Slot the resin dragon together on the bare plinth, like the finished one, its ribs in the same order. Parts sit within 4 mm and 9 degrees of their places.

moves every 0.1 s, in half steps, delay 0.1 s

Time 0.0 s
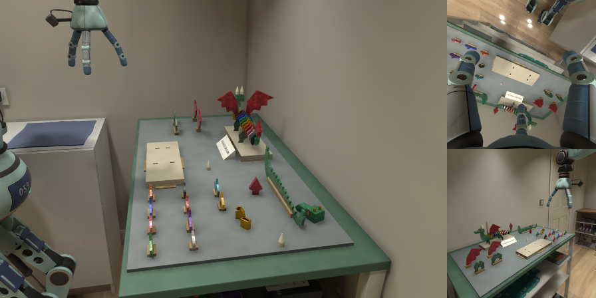C523 R412544494500600500490500599142t500418647i571541647m429541647e326472499

hold
R500492500
R502476501e500480500
R503460500e500460500
R506456499501500498500e498448499
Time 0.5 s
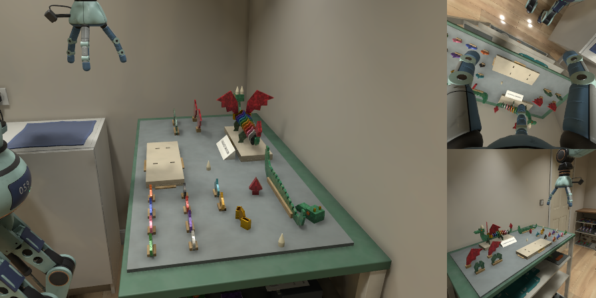C523 R411539494500600500490500599142t500418647i571541647m429541647e326471498

R504470501500500500500e500452500
R497482500e501466498
R496498499499500502500
hold
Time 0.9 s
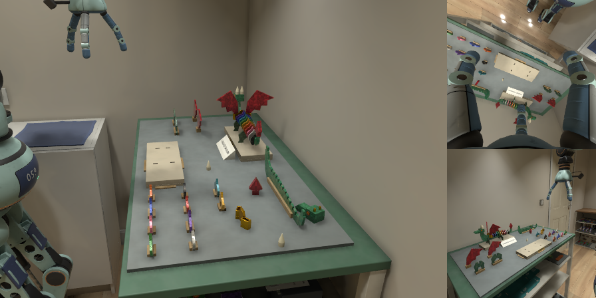C523 R412534494500600500490500599142t500418647i571541647m429541647e326461498

hold
hold
hold
B503499500
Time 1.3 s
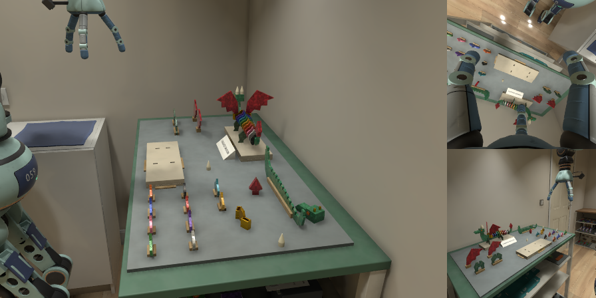C523 R412534494500600500490500599142t500418647i571541647m429541647e326461498

B514498500
B529495500
B543492500
R513504499 B552491500
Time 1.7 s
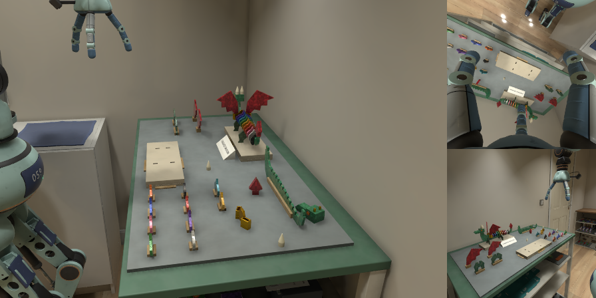C523 R419533494500600500490500599142t500418647i571541647m429541647e332461498

B552491500
B546492500
B536494501
B521496501
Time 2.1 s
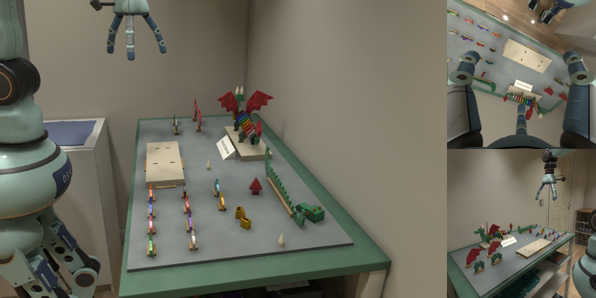C523 R442534492499600500490500599142t500418647i571541647m429541647e354461496

hold
hold
hold
hold
